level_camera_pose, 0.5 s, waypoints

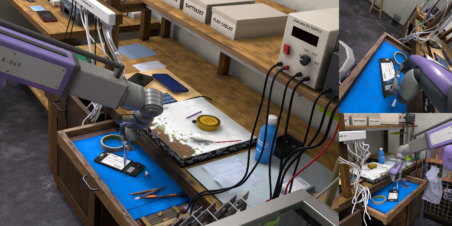R -51 845 1278, -3 99 -13, -39 11 91, 0, tips 18 39 103, 19 55 103, 7 32 70, -8 29 64, -17 31 57. Camera 934, 5 48 88, 99 -10 0
R487711570497599487461511591000t500500500i500500500m500500500r500500500l500500500

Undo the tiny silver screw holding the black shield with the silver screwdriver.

R487712570499599487443510582000t502518486i503486490r499501499l501500501
